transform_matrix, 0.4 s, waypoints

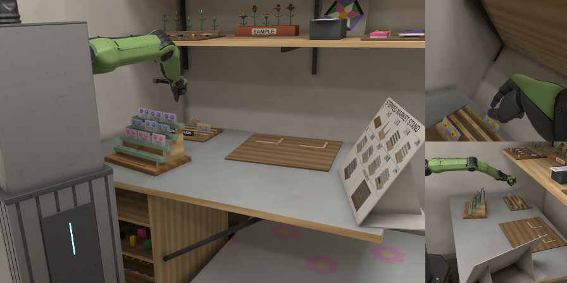R 439 -801 181, 34 -27 -90, 55 -72 42, 0, tips 20 37 124, 21 56 125, 6 34 78, -10 33 67. Base. Camera -1096 331 559, 72 -63 -30, -66 -75 -3
matrix: 0.764 0.549 0.338 0.439 0.638 -0.722 -0.268 -0.801 0.097 0.420 -0.902 0.181; gripper: 0.000; thumb: 0.020 0.037 0.124; index: 0.021 0.056 0.125; middle: 0.006 0.034 0.078; ring: -0.010 0.033 0.067
base: 0.000 0.000 0.000

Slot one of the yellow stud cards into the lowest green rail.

matrix: 0.884 0.316 0.344 0.365 0.394 -0.900 -0.186 -0.866 0.251 0.300 -0.920 0.182
